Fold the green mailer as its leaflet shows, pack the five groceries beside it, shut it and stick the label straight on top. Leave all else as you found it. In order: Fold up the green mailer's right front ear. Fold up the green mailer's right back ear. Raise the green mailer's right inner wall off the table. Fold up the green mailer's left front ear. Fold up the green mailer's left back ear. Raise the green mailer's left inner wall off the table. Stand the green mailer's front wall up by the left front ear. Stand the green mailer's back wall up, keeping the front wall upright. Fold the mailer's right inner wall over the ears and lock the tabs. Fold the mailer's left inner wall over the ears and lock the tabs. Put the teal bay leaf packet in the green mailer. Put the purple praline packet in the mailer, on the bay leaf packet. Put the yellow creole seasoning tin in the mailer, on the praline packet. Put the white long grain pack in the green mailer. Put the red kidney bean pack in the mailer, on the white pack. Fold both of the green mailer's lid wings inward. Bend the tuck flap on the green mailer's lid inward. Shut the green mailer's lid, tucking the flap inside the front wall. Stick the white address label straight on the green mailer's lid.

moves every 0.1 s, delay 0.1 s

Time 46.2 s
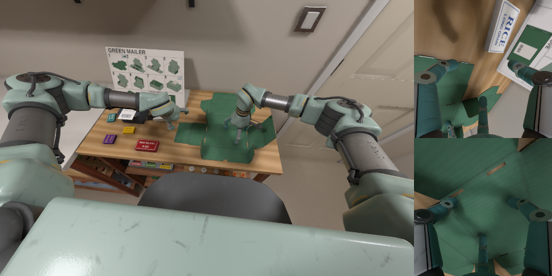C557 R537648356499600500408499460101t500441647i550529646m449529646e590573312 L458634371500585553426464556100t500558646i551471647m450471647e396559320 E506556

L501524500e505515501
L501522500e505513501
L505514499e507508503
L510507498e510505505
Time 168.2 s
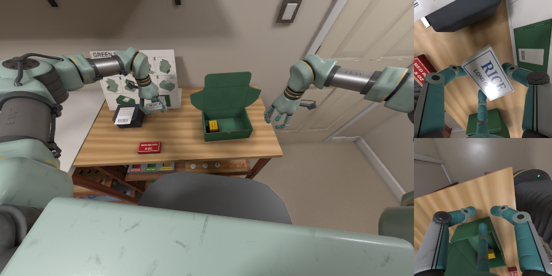C557 R576621351500600500430500428033t500476646i521512647m479512646e617546295 L434626379500600500477500597064t500547647i532480646m470481646e398550320 E506556

L562494461500504500500
L564498460500504500500
L563499460499503499500
L564499463499503499500e533499516
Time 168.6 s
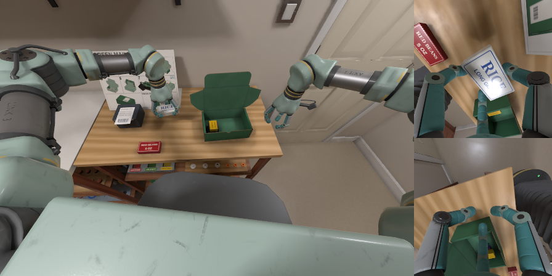C557 R576621351500600500430500428033t500476646i521512647m479512646e617546295 L454623367500600500481499598064t500547647i532480646m470482646e401547322 E506556

L566498469500503499500e543500519
L569498479500504500500
L572498491500504500500
L573499502500504500500
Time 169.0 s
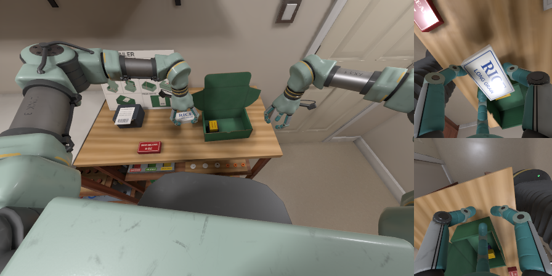C557 R576622351500600500430500428033t500476646i521512647m479512646e617547295 L478623356500600500485500599064t500547647i532480646m470482646e415547328 E506556

L573499508500503499500
L573498510500503499500
L572498510500503499500
L569504509501504500500
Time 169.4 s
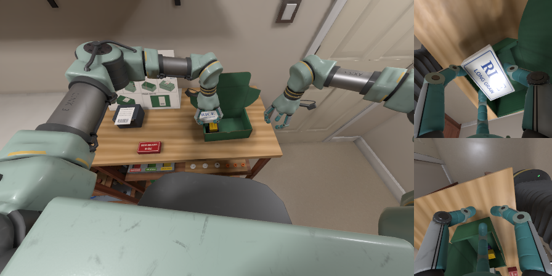C557 R575622351500600500430500428033t500476646i521512647m479512646e617547295 L503623358500600499489501599064t500547647i532480646m470482646e439549333 E506556

L563516508501503500500
L548533506501502499500
L527552503501501499500
L509556501
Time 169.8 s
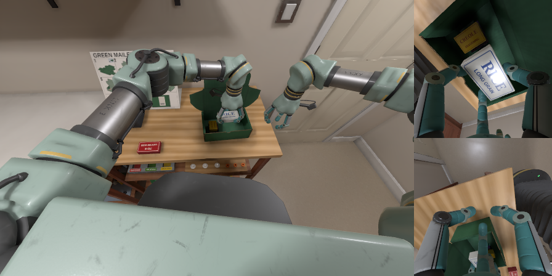C557 R575622351500600500430500429033t500476646i521512647m479512646e616547295 L526628361500600499493501600064t500547647i532480646m470482646e464554331 E506556

L499546500
L497528500
L498515499
L499507498
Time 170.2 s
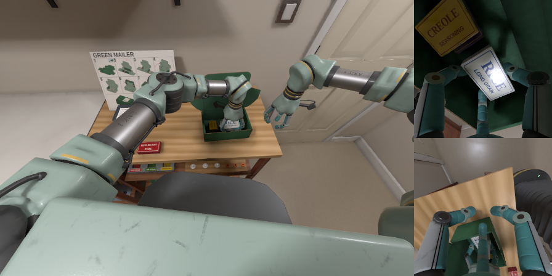C557 R575622351500600500430500428033t500476646i521512647m479512646e616547295 L529645361500600499493501600064t500547647i532480646m470482646e469566329 E506556

L499503498m500512498
hold
hold
hold
